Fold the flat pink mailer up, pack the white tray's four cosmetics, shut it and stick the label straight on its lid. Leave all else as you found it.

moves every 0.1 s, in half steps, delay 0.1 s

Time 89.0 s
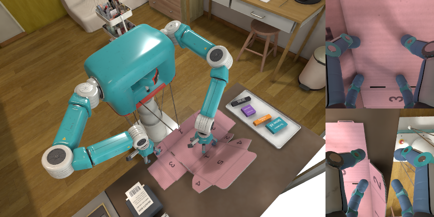C555 R458728340504600502507497600059t500464623i536500623m500536623r464500623e394653308 L523742355500600500400500510081t500547623i544500623m500453623r452500623e547655417

R535532485507500493500
R538518475508508491500e513510501 Li499500501
R536508468508520494500e510506501
R534500468507534498500m500499500 Lt500499500i500500501
R527500476506550502500
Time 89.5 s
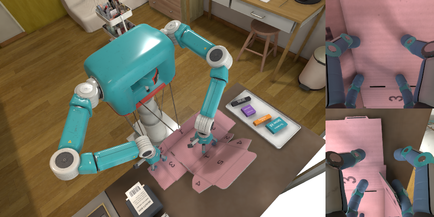C555 R467736335510599508513491599059t500464623i536500623m500537623r464500623e397658307 L523742355500600500400500510081t500547623i545500623m500453623r453500623e547655417

R519498488504562504500
R513496501504568504500 Li501500501
R506494514503570503500m500499500 Li501500500
R501492523501568499500e500498500 Li502500500r488500500
R498492530501568496500e501498501
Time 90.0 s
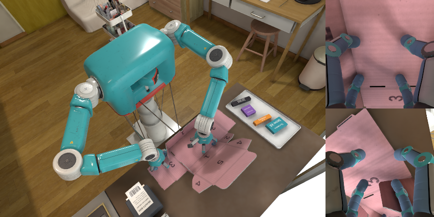C555 R471736334513599507568486572058t500464623i536500623m500535623r464500623e399660307 L523742355500600500400500510080t500547623i545500623m500453623r453500623e547655417

R498490536500570494500 Lt500500499
R498492541499570492500 Li503500501
R499494547498568490500m500501500
R504494547501562490500 Li503500501
R513494546501550490500m500502500 Lt500500501i504500501
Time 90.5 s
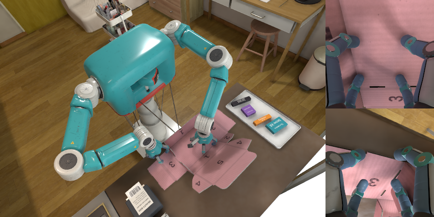C555 R470734343521598497595480523057t500464623i536500623m500535623r464500623e400662307 L523742355500600500400500510080t500547622i545500623m500453623r453500623e547655417

R521496543501534493500
R532496539502518494500
R539496537504508493500 Li505500501r488500501
R540494536507504493500m500503500e543510509
R540496536511508491500
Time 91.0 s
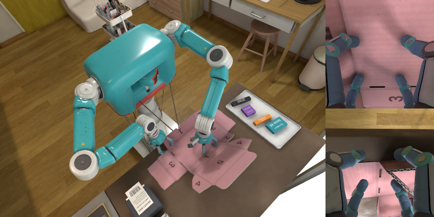C555 R476733355527596493596473496057t500464623i536500623m500535623r464500623e411668309 L524742355499600500400499510080t500547623i545500623m500453623r453500623e547655417

R542496534516516488500 Li506500501
R540498533520518483500
R540498533519516482500
R542496534513508482500m500499500 Li507500501
R543496536507496483500
